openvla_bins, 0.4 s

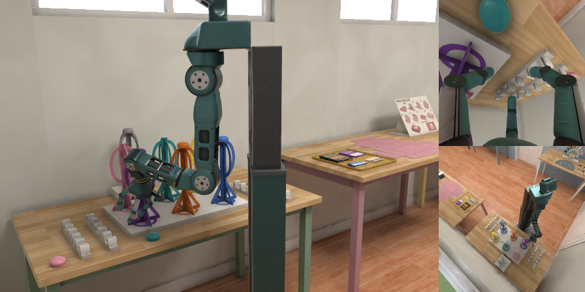R -340 258 1565, -40 87 29, -72 -11 -68, 72, tips 0 -45 152, 39 22 153, -38 22 153. Base. Camera 1416, -2 -97 -22

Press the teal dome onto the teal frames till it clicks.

173 153 130 127 83 52 125 128 128 128 128 128 128 128 128 128 128 128 128
